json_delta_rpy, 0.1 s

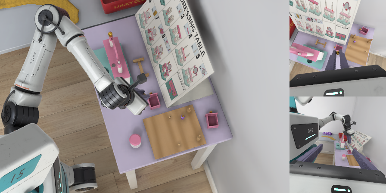R 308 -92 1054, -4 99 -16, 100 4 -1, 128. L 443 286 951, 38 25 -89, 56 -83 1, 14. Base. Camera 379 -181 2350, 5 31 -95, 99 -16 0

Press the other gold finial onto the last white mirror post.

{"left": {"position": {"x": -7.5, "y": 13.5, "z": 10.3}, "rotation": {"roll": -0.4, "pitch": -0.3, "yaw": 4.0}, "grip": 0.00}}
